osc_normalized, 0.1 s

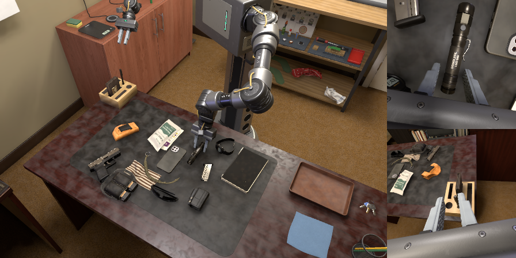R 512 -303 1031, 63 53 -57, 64 -77 0, 24. L 461 345 768, 27 13 -96, 42 -91 0, 41. Base. Camera 1009 1060 1890, -39 -55 -74, -82 57 1

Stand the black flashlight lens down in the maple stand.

[0.000, 0.000, 0.000, 0.000, 0.000, 0.000, 0.56, 0.000, 0.000, 0.000, -0.005, 0.004, 0.000, 0.25, 0.000, 0.000, 0.000]
